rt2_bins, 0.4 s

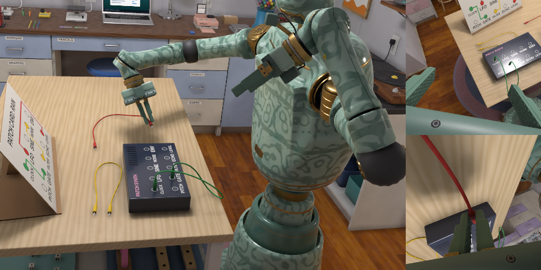R 456 -232 887, -30 53 -79, -95 -7 31, 9. L 360 287 1227, 63 -27 -73, -62 -74 -26, 110. Base. Camera 762 1135 1604, -31 -82 -48, -95 29 10

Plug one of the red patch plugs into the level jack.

0 117 137 152 105 174 44 255 128 128 128 128 128 128 0 128 128 128
